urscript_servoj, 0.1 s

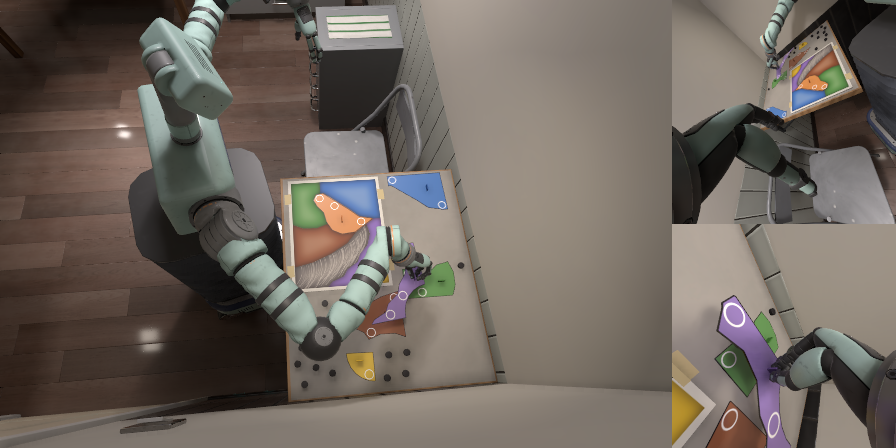R joints 45 79 -45 112 67 -95 83, 501 -420 84, -8 -36 -93, 97 -24 1, 0, tips 13 32 104, 18 43 106, 4 45 105. L joints 48 78 -7 112 150 -107 8, 401 269 283, 0 0 -100, -27 96 0, 81, tips 13 10 103, 18 -89 104, 3 -90 105. Torso joints 252. Base. Camera 161 -578 1137, 16 33 -93, 94 -32 4
servoj([0.7803, 1.3801, -0.7800, 1.9502, 1.1759, -1.6596, 1.4493]) # right
rq_move(255) # right
set_thumb([0.013, 0.032, 0.104]) # right
set_index([0.018, 0.043, 0.106]) # right
set_middle([0.004, 0.045, 0.105]) # right
servoj([0.8333, 1.3664, -0.1254, 1.9591, 2.6160, -1.8739, 0.1425]) # left
rq_move(0) # left
set_thumb([0.013, 0.010, 0.103]) # left
set_index([0.018, -0.089, 0.104]) # left
set_middle([0.003, -0.090, 0.105]) # left
set_torso([0.252])
set_base([0.000, 0.000, 0.0000])

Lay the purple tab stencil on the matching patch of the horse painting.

servoj([0.8227, 1.3094, -0.8216, 2.1057, 1.2543, -1.9067, 1.6893]) # right
set_thumb([0.014, 0.039, 0.102]) # right
set_index([0.017, 0.037, 0.104]) # right
set_middle([0.004, 0.043, 0.104]) # right
servoj([0.8326, 1.3663, -0.1245, 1.9592, 2.6156, -1.8735, 0.1419]) # left
set_base([0.000, 0.000, 0.0001])
